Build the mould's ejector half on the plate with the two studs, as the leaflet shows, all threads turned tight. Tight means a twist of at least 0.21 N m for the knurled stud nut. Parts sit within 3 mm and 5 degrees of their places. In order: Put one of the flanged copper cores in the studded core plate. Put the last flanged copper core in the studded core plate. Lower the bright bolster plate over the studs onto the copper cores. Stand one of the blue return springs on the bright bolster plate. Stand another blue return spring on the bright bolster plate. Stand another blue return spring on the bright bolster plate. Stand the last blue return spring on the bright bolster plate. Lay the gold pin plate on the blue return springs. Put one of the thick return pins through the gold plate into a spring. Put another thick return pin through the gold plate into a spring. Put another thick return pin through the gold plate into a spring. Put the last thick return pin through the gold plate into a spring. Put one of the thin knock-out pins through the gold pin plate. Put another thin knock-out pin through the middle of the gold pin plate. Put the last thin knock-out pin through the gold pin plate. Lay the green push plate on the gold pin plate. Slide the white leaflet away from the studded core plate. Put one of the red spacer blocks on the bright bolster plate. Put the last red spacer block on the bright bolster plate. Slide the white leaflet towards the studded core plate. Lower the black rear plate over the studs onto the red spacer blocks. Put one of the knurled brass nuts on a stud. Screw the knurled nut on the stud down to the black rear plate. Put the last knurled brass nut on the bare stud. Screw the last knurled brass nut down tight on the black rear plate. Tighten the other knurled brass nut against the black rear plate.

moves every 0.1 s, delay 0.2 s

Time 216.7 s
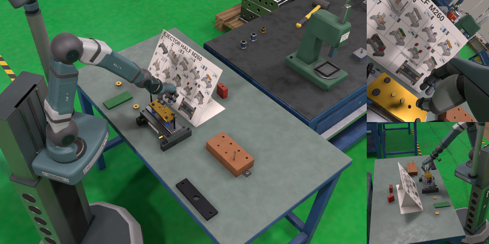C546 R480807572501600500582499557016t514531625i524562626m507562625e405694517

R550504474500510500500
R549504471500510500500
R547504469500510500500
R546503467500509499500
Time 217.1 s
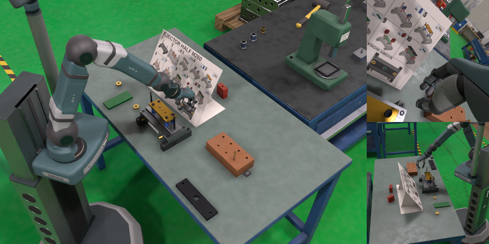C546 R500808565500600500590500545017t514531625i524563626m507562625e416698519

R545503465500509499500
R543503463500509500500
R541503462500509500500
R539504460500509500500
